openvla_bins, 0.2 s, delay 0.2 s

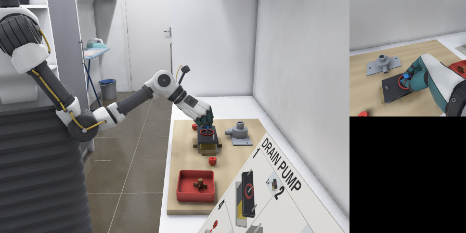R 118 24 1115, 38 68 63, 74 19 -65, 3, tips 15 33 124, 16 56 126, 6 45 63, -10 42 56, -22 42 51. Base. Camera 1390, -3 -94 -33

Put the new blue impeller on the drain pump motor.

128 131 129 128 128 128 0 128 128 128 128 128 128 128 128 128 128 128 128 128 128 128 128 128 128
